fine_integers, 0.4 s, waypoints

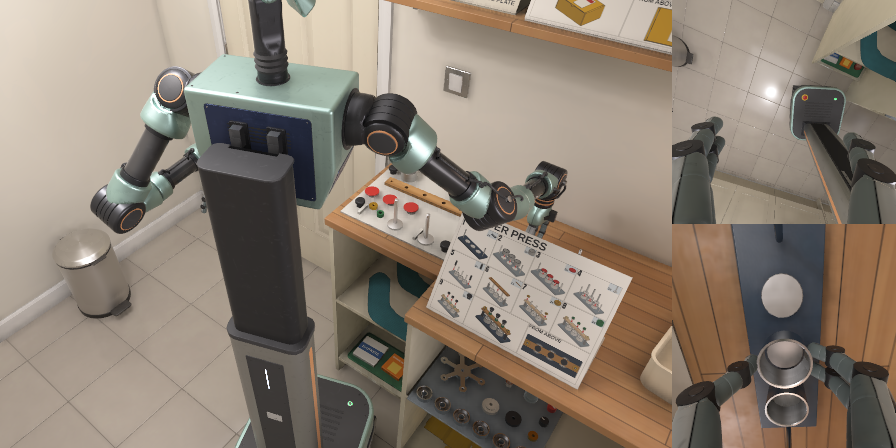R 424 -593 61, 0 0 -100, 94 -33 0, 51, tips 0 -35 145, 12 33 147, -12 34 146. L 215 282 127, 0 0 -100, 0 -100 0, 126, tips 0 75 145, 12 -74 147, -12 -74 147. Base. Camera -882 -474 1203, 70 26 -66, 33 -94 -3
42432,-59299,6091,-25616,-18090,-5,5093,0,-3456,14547,1151,3318,14659,-1152,3376,14636,21530,28208,12674,-31415,13,-25,12610,0,7513,14545,1152,-7409,14653,-1151,-7409,14653,0,0,0

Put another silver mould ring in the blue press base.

42316,-59410,4960,-25668,-18121,8,3641,0,-2342,14367,1151,2374,14472,-1152,2421,14451,21434,28216,12692,-31418,14,-22,12610,0,7516,14543,1152,-7410,14652,-1151,-7410,14652,-3,11,-4
